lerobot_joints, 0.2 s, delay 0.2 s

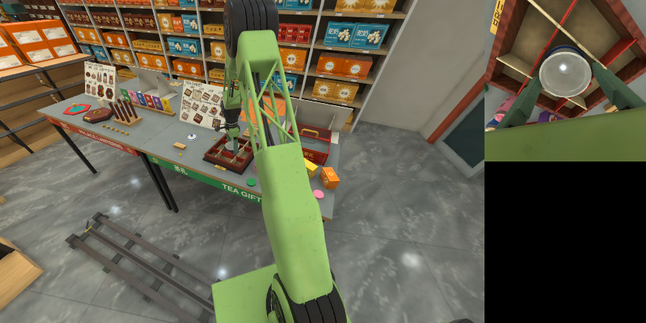R joints 1 43 104 0 33 -99, 856 -7 71, 0 0 -100, 99 15 0, 94. Torso joints 620. Base. Head -16 43. Camera 19 172 746, 70 -20 -69, -28 -96 0
{"j1.pos": 0.5, "j2.pos": 43.2, "j3.pos": 103.6, "j4.pos": 0.0, "j5.pos": 33.4, "j6.pos": -99.1, "grip.pos": 91, "t1.pos": 619.5, "forward.pos": 0.0, "left.pos": 0.0, "turn_left.pos": 0.0, "pan.pos": -16.0, "tilt.pos": 43.4}

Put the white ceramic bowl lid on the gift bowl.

{"j1.pos": 0.2, "j2.pos": 42.0, "j3.pos": 102.3, "j4.pos": 0.0, "j5.pos": 35.9, "j6.pos": -98.7, "grip.pos": 52, "t1.pos": 619.5, "forward.pos": 0.0, "left.pos": 0.0, "turn_left.pos": 0.0, "pan.pos": -16.0, "tilt.pos": 43.4}
